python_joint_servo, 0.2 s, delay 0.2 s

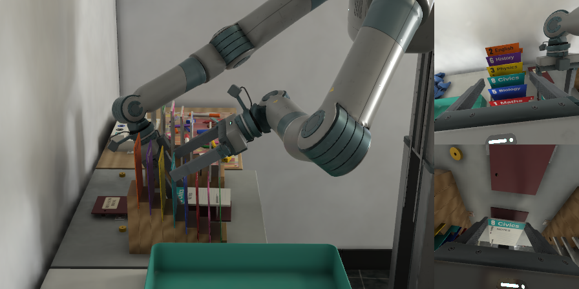R joints 54 -5 -70 34 69 -93 39, 563 8 55, -47 2 -88, -4 -100 0, 104. L joints 35 45 -85 128 -21 -82 89, 552 190 213, 87 0 -50, 0 -100 0, 128. Torso joints 898. Base. Camera 480 1567 760, -1 -94 -34, -100 1 1
right.servo_j([0.936, -0.084, -1.218, 0.592, 1.197, -1.630, 0.673])
right.gripper.move(0.104)
left.servo_j([0.618, 0.786, -1.482, 2.232, -0.371, -1.426, 1.556])
left.gripper.move(0.128)
torso.move(0.898)
base.move(0.000, 0.000, 0.000)

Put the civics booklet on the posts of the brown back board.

right.servo_j([0.929, -0.157, -1.222, 0.400, 1.169, -1.537, 0.568])
right.gripper.move(0.096)
